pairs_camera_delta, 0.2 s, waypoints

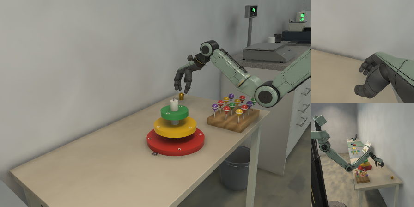R 145 -80 1370, -16 96 25, -50 -29 82, 46, tips 19 23 149, 31 89 151, 8 88 150, -13 48 79. Camera 547, -6 -94 -35

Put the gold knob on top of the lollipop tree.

position x=+1 y=-9 z=+49 rotation rx=+2.0 ry=-0.1 rz=-3.1 grip=-1 thumb thumb_x=+0 thumb_y=+0 thumb_z=+0 index index_x=+0 index_y=+0 index_z=+0 middle middle_x=+0 middle_y=+0 middle_z=+0 ring ring_x=+0 ring_y=+0 ring_z=+0
